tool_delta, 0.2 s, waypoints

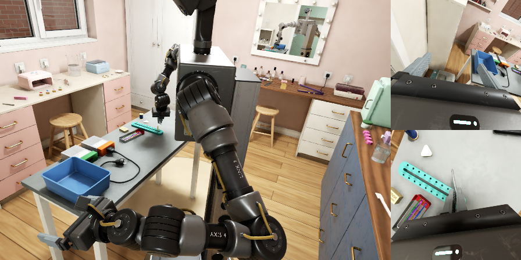R -177 732 1481, -12 89 43, 96 0 27, 5. L -279 497 434, -87 31 38, 37 -9 93, 110. Base. Camera 811, 4 46 88, 100 -8 0

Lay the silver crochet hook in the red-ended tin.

R498484498509496481495 L500500500500500500500 B500500500
